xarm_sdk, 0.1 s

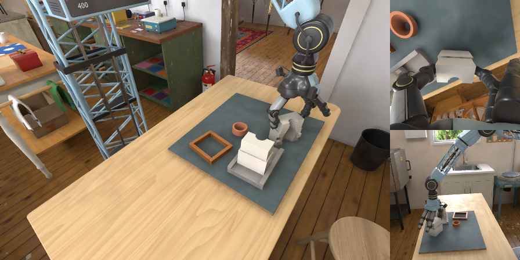R 852 225 103, 0 1 -100, 50 87 1, 79, tips 0 -52 176, 30 121 160, 0 51 178, -30 124 157. Base. Camera 1015 -380 550, -55 53 -65, 73 68 -6
arm.set_servo_cartesian([852.1, 224.6, 103.1, 179.5, 0.0, 149.9])
arm.set_gripper_position(443)
arm.move_thumb(0.0, -51.9, 176.2)
arm.move_index(30.3, 120.8, 160.5)
arm.move_middle(0.0, 50.7, 178.1)
arm.move_ring(-30.3, 124.3, 157.0)
base.move(0.0, 0.0, 0.0)

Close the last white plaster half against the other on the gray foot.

arm.set_servo_cartesian([852.3, 225.0, 104.5, 179.5, 0.0, 149.9])
arm.set_gripper_position(338)
arm.move_thumb(0.0, -26.3, 171.2)
arm.move_index(30.3, 116.7, 164.1)
arm.move_middle(0.0, 6.9, 166.5)
arm.move_ring(-30.3, 117.1, 163.2)
